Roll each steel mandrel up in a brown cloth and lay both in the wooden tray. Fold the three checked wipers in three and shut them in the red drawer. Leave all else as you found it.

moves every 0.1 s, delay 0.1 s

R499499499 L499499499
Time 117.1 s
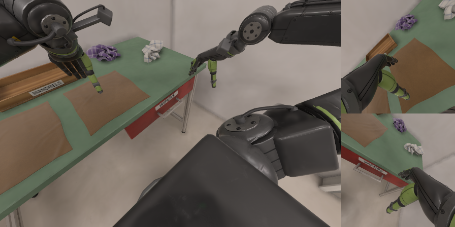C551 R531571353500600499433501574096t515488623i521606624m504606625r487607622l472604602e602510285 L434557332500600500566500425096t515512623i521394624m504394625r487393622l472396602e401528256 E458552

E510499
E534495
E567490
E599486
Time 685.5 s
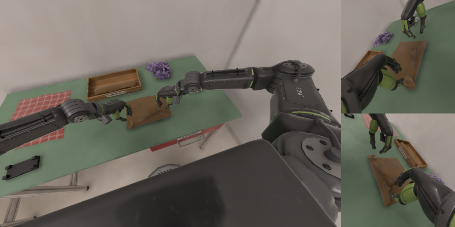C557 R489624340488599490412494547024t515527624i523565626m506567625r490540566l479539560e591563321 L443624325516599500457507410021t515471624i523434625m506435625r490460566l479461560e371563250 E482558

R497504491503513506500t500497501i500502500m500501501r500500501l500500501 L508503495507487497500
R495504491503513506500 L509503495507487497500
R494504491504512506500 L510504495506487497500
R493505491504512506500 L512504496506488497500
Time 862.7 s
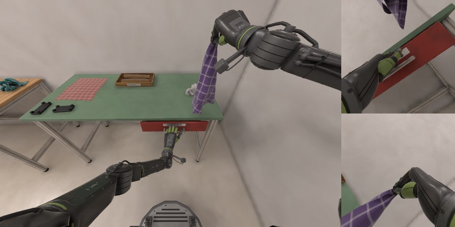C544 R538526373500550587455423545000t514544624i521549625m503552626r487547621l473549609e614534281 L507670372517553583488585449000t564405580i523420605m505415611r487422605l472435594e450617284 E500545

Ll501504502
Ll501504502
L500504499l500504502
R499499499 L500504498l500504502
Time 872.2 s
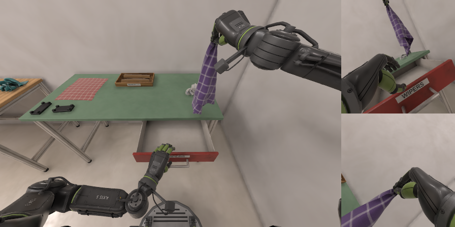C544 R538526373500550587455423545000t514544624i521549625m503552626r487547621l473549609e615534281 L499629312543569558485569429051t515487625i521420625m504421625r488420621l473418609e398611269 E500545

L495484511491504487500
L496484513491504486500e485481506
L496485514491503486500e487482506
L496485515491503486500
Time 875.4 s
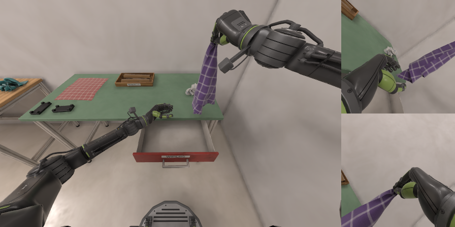C544 R538526373496552586453423544000t514544624i521549625m503552626r487547621l473549609e616534279 L499607364600500499499500400050t515486625i521421626m504421625r488420621l473418609e401601284 E500545

R502498498498491502500
R501498499498490502500
R501498499497489502500
R501498499497489502500
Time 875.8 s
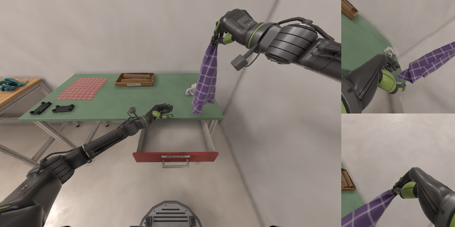C544 R539526372483554582450423540000t514544624i521549625m503552626r487547621l473549609e618534276 L499607364600500499499500400050t515486625i521421626m504421625r488420621l473418609e400601284 E500545

R501498498497489502500
R499499498497488502500e496472489
R495499498497489502500
R499497499498493502500
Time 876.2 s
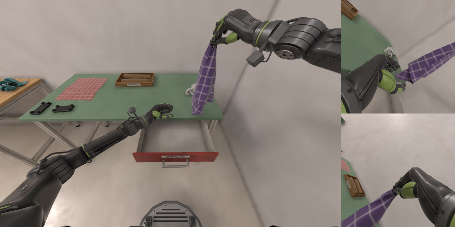C544 R538527372466558574445424534000t514544624i521549625m503552626r487547621l473549609e618527272 L499607364600500499499500400050t515486625i521421626m504421625r488420621l473418609e400601284 E500545

R504495500499496502500e484462489 L499499499
R504497499498496502500e488477495
R502500499497493501500e488483500
R501500500497489501500e488487505
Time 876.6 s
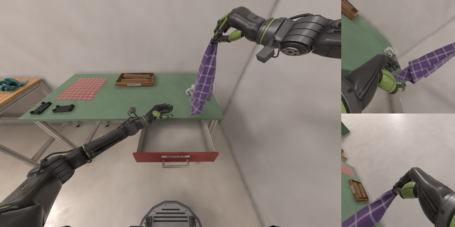C544 R539526372458558570445423531000t514544624i521549625m503552626r487547621l473549609e612512267 L499607364600500499499500400050t515486625i521421626m504421625r488420621l473418609e401601284 E500545

R501500500496487502500e490494509
R501500499496487503500
R501499499496488503500e494503513
R501498499496488502500e496507515
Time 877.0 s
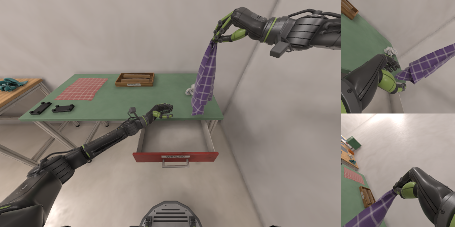C544 R539526372444560557442422525000t513544624i521549625m503552626r487547621l473549609e608508270 L499607364600500499499500400050t515486625i521421626m504421625r488420621l473418609e401601284 E500545

R501499499497487502500
R501499499497487503500t505529486e495511518
R501499500497488503500e495513519
R501499500497489502500e495514520
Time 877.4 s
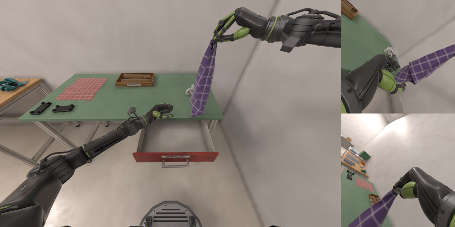C544 R540526371432560542441421518000t513544624i521549625m503552626r487547621l473549609e606512276 L499607364600500499499500400050t515486625i521421626m504421625r488420621l473418609e401601284 E500545

R501498500497489502500
R501499499497489502500e492514520
R500499499497489502500t505529486
R500499500497490502500e490516520
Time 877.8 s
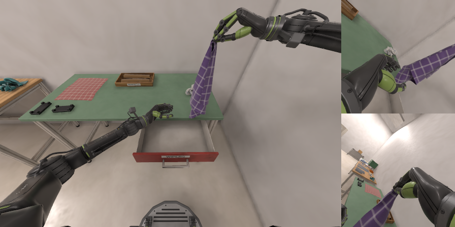C544 R540526371425560527441420512000t513545624i521549625m503552626r487547621l473549609e604517284 L499607364600500499499500400050t515486625i521421626m504421625r488420621l473418609e401601284 E500545

R500498500497491502500m502490495
R500499500497491502500i498483492
R499499499498492502500
R499500499498493502500m500489494
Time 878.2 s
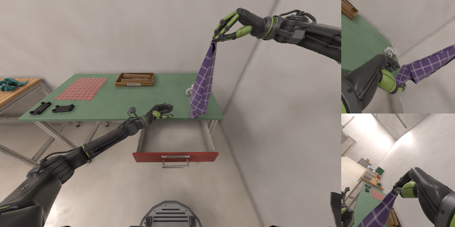C544 R540526371420559515442419508000t514545624i521549625m505553627r487547621l473549609e599522291 L499607364600500499499500400050t515486625i521421626m504421625r488420621l473418609e400601284 E500545

R500499498499495501500
R499498498
R499498498500499500500
hold
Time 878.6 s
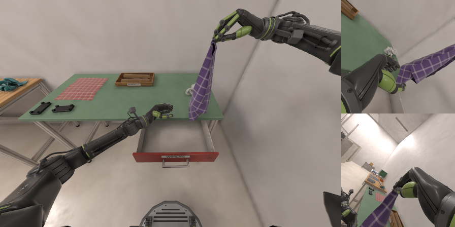C544 R540526371419558508443418505000t513545624i521550626m503553626r487547621l473549609e596524295 L499607364600500499499500400050t515486625i521421626m504421625r488420621l473418609e400601283 E500545

hold
hold
hold
hold
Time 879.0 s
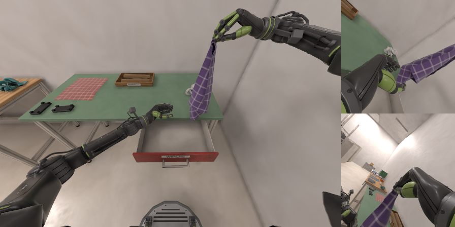C544 R540526371419558507443418505000t513545624i521550626m503553626r487547621l473549609e595524295 L499607364600500499499500400050t515486625i521421626m504421625r488420621l473418609e400601283 E500545

hold
hold
hold
R499498498
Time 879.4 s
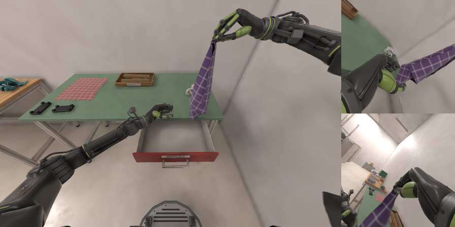C544 R540526371419558507443418505000t513545624i521550626m503553626r487547621l473549609e595524295 L499607364600500499499500400050t515486625i521421626m504421625r488420621l473418609e400601283 E500545

R498497498
R498497497
hold
hold
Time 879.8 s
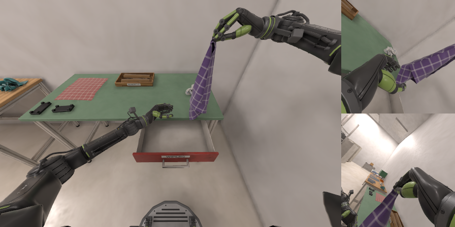C544 R540525371419558507443418505000t513545624i521550626m503553626r487547621l473549609e595524295 L499607364600500499499500400050t515486625i521421626m504421625r488420621l473418609e400601283 E500545

hold
R499499499
hold
hold
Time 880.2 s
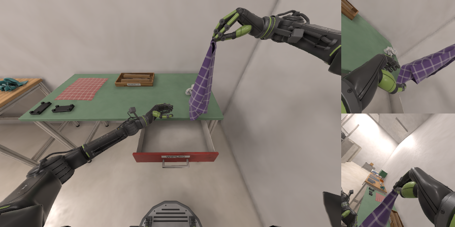C544 R540525371419558508443418505000t513545624i521550626m503553626r487547621l473549609e595524295 L499607364600500499499500400050t515486625i521421626m504421625r488420621l473418609e400601284 E500545

hold
hold
hold
hold
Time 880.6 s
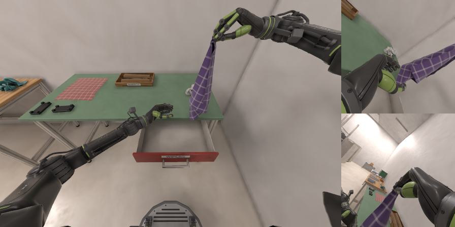C544 R540525371419558508443418505000t513545624i521550626m503553626r487547621l473549609e595524295 L499607364600500499499500400050t515486625i521421626m504421625r488420621l473418609e400601284 E500545

hold
hold
hold
hold
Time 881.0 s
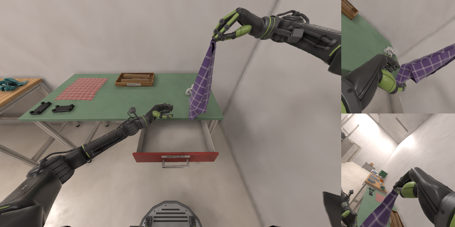C544 R540525371419558508443418505000t513545624i521550626m503553626r487547621l473549609e595524295 L499607364600500499499500400050t515486625i521421626m504421625r488420621l473418609e400601283 E500545

hold
hold
hold
hold
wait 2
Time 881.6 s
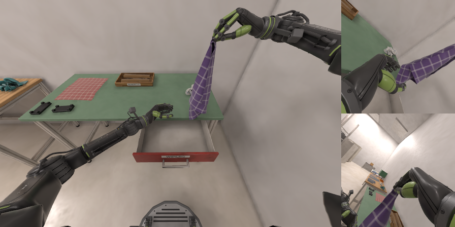C544 R540525371419558508443418505000t513545624i521550626m503553626r487547621l473549609e595524295 L499607364600500499499500400050t515486625i521421626m504421625r488420621l473418609e400601284 E500545

hold
hold
hold
hold
hold
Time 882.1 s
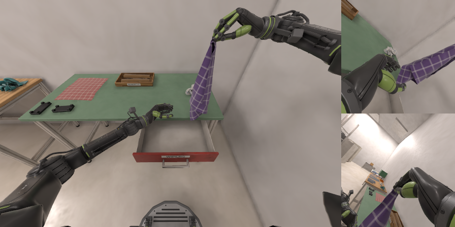C544 R540525371419558508443418505000t513545624i521550626m503553626r487547621l473549609e595524295 L499607364600500499499500400050t515486625i521421626m504421625r488420621l473418609e400601284 E500545

hold
hold
hold
hold
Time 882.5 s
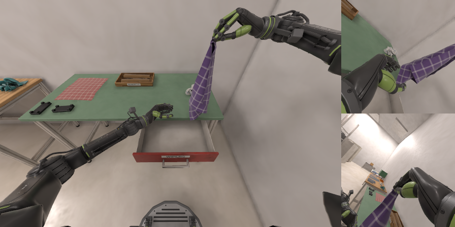C544 R540525371419558508443418505000t513545624i521550626m503553626r487547621l473549609e595524295 L499607364600500499499500400050t515486625i521421626m504421625r488420621l473418609e400601284 E500545

hold
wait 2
R497498495500498500500 L498497498501502500500
R495498493500496500500 L497496497500505500500
R494499492500495500500 L496495496500507500500
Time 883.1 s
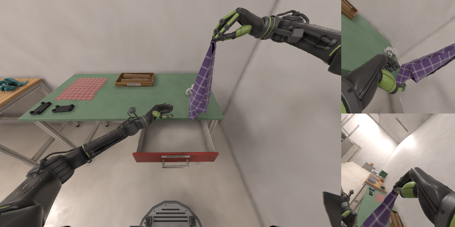C544 R540525370418558507443418505000t513545624i521550626m503553626r487547621l473549609e595524295 L499607364600500498498500400050t515486625i521421626m504421625r488420621l473418609e400601284 E500545

R494499491500494500500 L496494496500508500500
R493499490500494500500 L495494495500509500500
R492499490500493500500 L495494495500510500500
R492499489500493500500 L496493494500510500500
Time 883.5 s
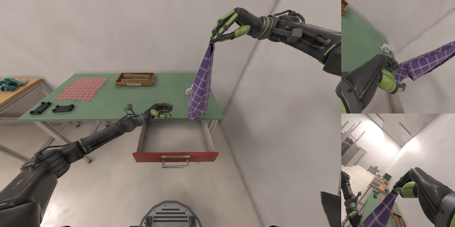C544 R537525367418557500443418500000t513545624i521550626m503553626r487547621l473549609e594524297 L498605362599500486486500401050t515486625i521421626m504421625r488420621l473418609e398595287 E500545

R492499489500493500500 L496492494500510500500
R492499488500492500500 L495492494500511500500
R492499488500492500500 L495493494500511500500
R492499489500492500500 L496493495500510500500
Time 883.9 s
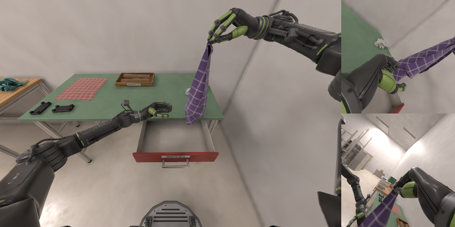C544 R534525363419557491443418494000t513545624i521550626m503553626r487547621l473549609e591525298 L496602359596500471471500404050t515486625i521421626m504421625r488420621l473418609e397589290 E500545

R492499489500492500500 L496493495500510500500
R492499489500493500500 L496493494500510500500
R492499489500493500500 L497493494501510500500
R493499489500493500500 L497493495501510500500
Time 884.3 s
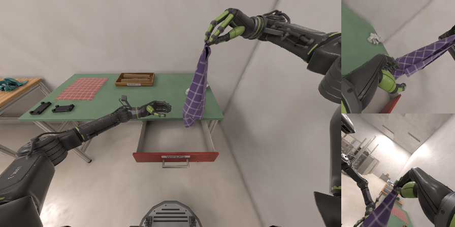C544 R531525358420557481444418487000t513545624i521550626m503553626r487547621l473549609e589525300 L494600356590500456456500410050t515486625i521421626m504421625r488420621l473418609e398585294 E500545

R494499491500494500500 L497494495500509500500
R494499492500495500500 L497495495500507500500
R495499492500496500500 L498495496500506500500
R497499494500497500500 L499496497500504500500
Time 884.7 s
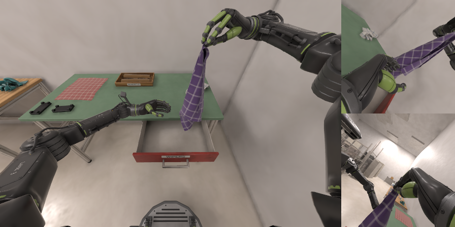C544 R528525355422557474445418482000t513545624i521550626m503553626r487547621l473549609e586525302 L492598354583500445445500417050t515486625i521421626m504421625r488420621l473418609e401583296 E500545

hold
hold
hold
hold
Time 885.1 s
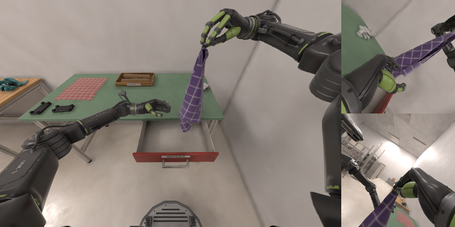C544 R527525354423557472446418481000t513545624i521550626m503553626r487547621l473549609e586526302 L492597354581500442442500419050t515486625i521421626m504421625r488420621l473418609e402582297 E500545

hold
hold
hold
hold
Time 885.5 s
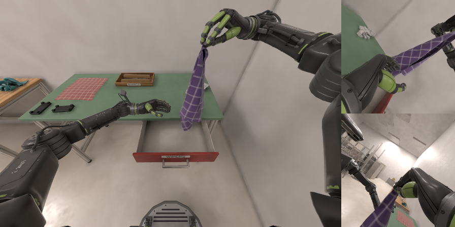C544 R527525354423557472446418481000t513545624i521550626m503553626r487547621l473549609e586526302 L492597354581500442442500419050t515486625i521421626m504421625r488420621l473418609e402582297 E500545

hold
hold
hold
L504499500
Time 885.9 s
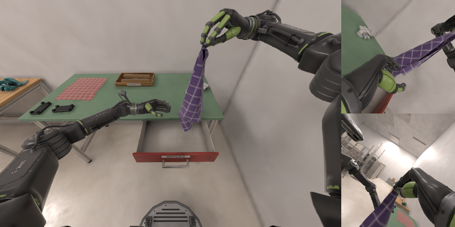C544 R527525354423557472446418481000t513545624i521550626m503553626r487547621l473549609e586526302 L492597354581500442442500419050t515486625i521421626m504421625r488420621l473418609e402582297 E500545

L508499500
L510499500
L512499500
L513499500
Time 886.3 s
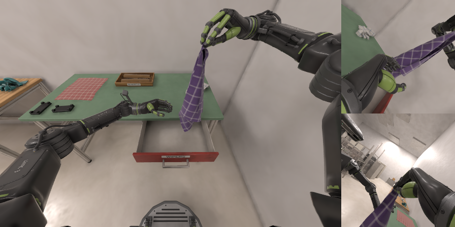C544 R527525354423557472446418481000t513545624i521550626m503553626r487547621l473549609e586526302 L494597354582500442442500418050t515486625i521421626m504421625r488420621l473418609e403583298 E500545

L513500500
L513500499
L514499499
L515499498
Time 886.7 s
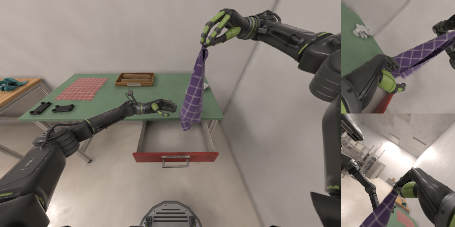C544 R527525354423557472446418481000t513545624i521550626m503553626r487547621l473549609e585526302 L500597354581500442442500419050t515486625i521421626m504421625r488420621l473418609e407583300 E500545

L515499498
L514499497
L514499496
L511499494
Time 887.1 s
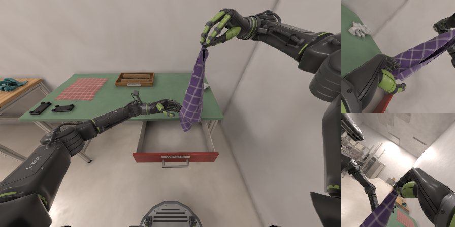C544 R527525354423557472446418481000t513545624i521550626m503553626r487547621l473549609e585526302 L507597354581500442442500419050t515486625i521421626m504421625r488420621l473418609e410584302 E500545

L509499492
L506498490
L504498488
L503499487
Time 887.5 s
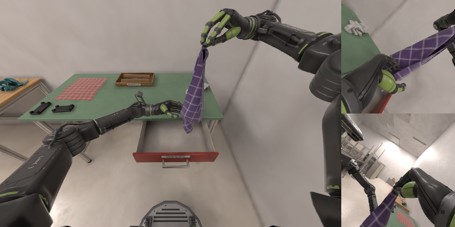C544 R527525354423557472446418481000t513545624i521550626m503553626r487547621l473549609e585526302 L511597352581500442442500419050t515486625i521421626m504421625r488420621l473418609e410584301 E500545

L502500488e495498498
L501499492
hold
hold
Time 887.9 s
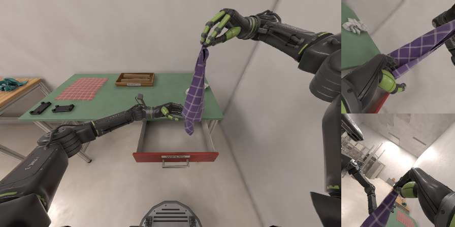C544 R527525354423557472446418481000t513545624i521550626m503553626r487547621l473549609e586526302 L512597347582500442442500418050t515486625i521421626m504421625r488420621l473418609e408584300 E500545

L499499499
hold
hold
hold
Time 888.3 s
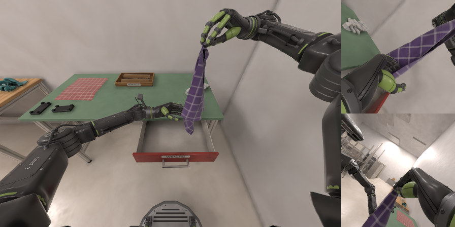C544 R527525354423557472446418481000t513545624i521550626m503553626r487547621l473549609e585526302 L512597347582500442442500418050t515486625i521421626m504421625r488420621l473418609e408584300 E500545

hold
hold
hold
hold
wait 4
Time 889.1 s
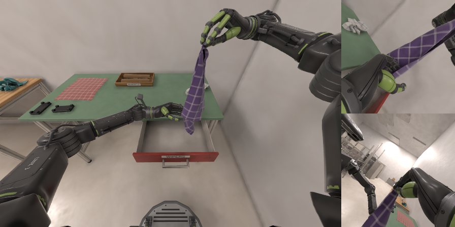C544 R527525354423557472446418481000t513545624i521550626m503553626r487547621l473549609e585526302 L512597347582500442442500418050t515486625i521421626m504421625r488420621l473418609e408584300 E500545

hold
Lt500498500i500502500m500502500r500502500l500502500
Lt500495500i500505500m500505500r500505500l500505500
L500499499i500505500
Lt500495500i500505500m500505500r500505500l500505500
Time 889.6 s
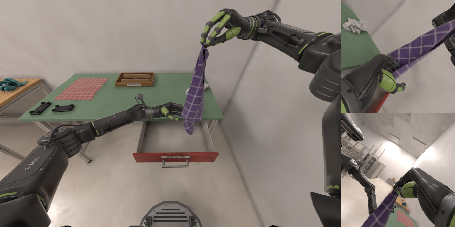C544 R527525354423557472446418481000t513545624i521550626m503553626r487547621l473549609e585526302 L512597347582500442442500418044t515483625i521424626m504424625r488423621l473422609e408584300 E500545

Lt500496500i500505500m500505500r500505500l500505500
Lt500496500i500506500m500505500r500505500l500505500
Lt500495500i500506500m500505500r500505500l500505500
Lt500495500i500506500m500505500r500505500l500505500
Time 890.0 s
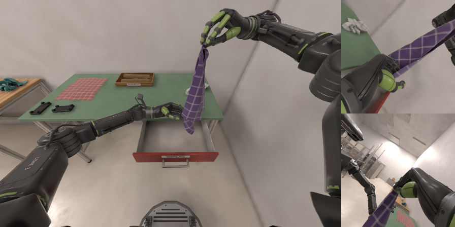C544 R527525354423557472446418481000t513545624i521550626m503553626r487547621l473549609e585526302 L512597347582500442442500418032t515478625i521431626m504430625r488429621l472428609e408584300 E500545

Lt500495500i500506500m500505500r500505500l500505500
Lt500495500i500506500m500505500r500505500l500505500
Lt500495500i500506500m500505500r500505500l500505500
Lt500495500i500506500m500505500r500505500l500505500
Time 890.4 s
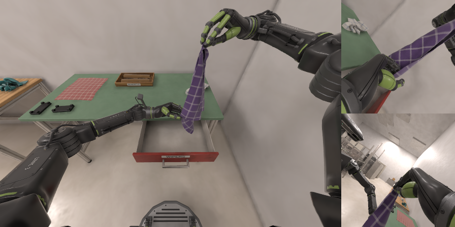C544 R527525354423557472446418481000t513545624i521550626m503553626r487547621l473549609e585526302 L512597347582500442442500418021t515473625i521438626m504436625r488435621l472433609e408584300 E500545

Lt500495500i500506500m500505500r500505500l500505500
Lt500495500i500506500m500505500r500505500l500506500
Lt500494500i500507500m500505500r500505500l500506500
Lt500494500i500507499m500505500r500505500l500506500
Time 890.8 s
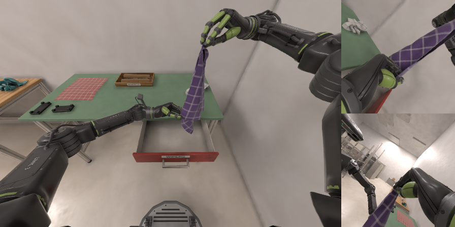C544 R527525354423557472446418481000t513545624i521550626m503553626r487547621l473549609e585526302 L512597347581500442442500419008t515467625i521445626m504442625r488441622l472440609e408584300 E500545

Lt500494500i500507499m500505500r500505500l501506500
L500498499t500494500m500505500r500505500l501506500
L501498499t500492499i500504499m500505500r500505500l500505500
Lt500492499m500505499r500505500
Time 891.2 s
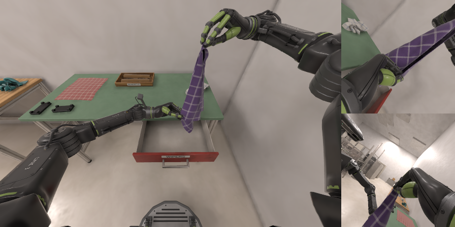C544 R527525354423557472446418481000t513545624i521550626m503553626r487547621l473549609e585526302 L512597347582500442442500418000t515462626i521450625m504448626r488448622l472448610e408584300 E500545

L501499500t501487496i499506498m500503498r500504500
L501498500t502476490i498513495m500506496
L502498499t503466483i498519491m500508495
Lm501508496
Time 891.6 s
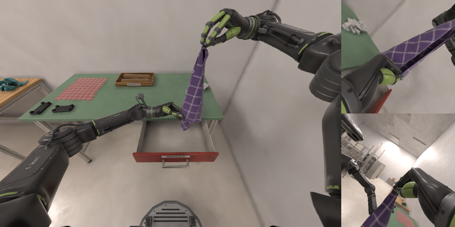C544 R527525354423557472446418481000t513545624i521550626m503553626r487547621l473549609e585526302 L513597347582500442442500418000t515459625i520449626m504451625r488453622l472451609e409584301 E500545

L501499499
L501498500
L502498500
hold
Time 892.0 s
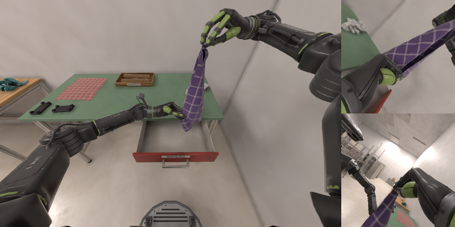C544 R527525354423557472446418481000t513545624i521550626m503553626r487547621l473549609e585526302 L514597348581500442442500419000t515458625i521448626m505452625r488453622l472451609e409584301 E500545

L501499499
hold
L500498499
L500498499
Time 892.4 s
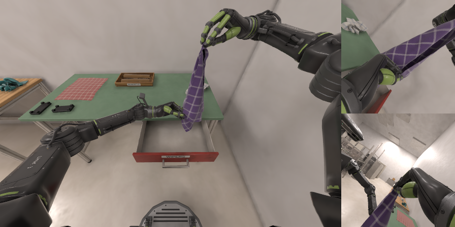C544 R527525354423557472446418481000t513545624i521550626m503553626r487547621l473549609e585526302 L514597348581500442442500419000t515458625i521448626m505452625r488453622l472451609e410584301 E500545

hold
hold
hold
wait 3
R501500498501501499500 L496499499500496500500
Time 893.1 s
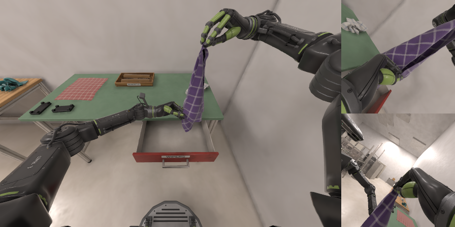C544 R527525354423557472446418481000t513545624i521550626m503553626r487547621l473549609e585526302 L514597348581500442442500419000t515458625i521448626m505452625r488453622l472451609e410584302 E500545

R502501498501502498500 L493498498500493500500e488499494
R503501498500502498500 L491498498500491500500e486497493
R503502498500502498500 L491498498500491500500e486500491
R503503498500502498500 L490499498500490500500e486504489
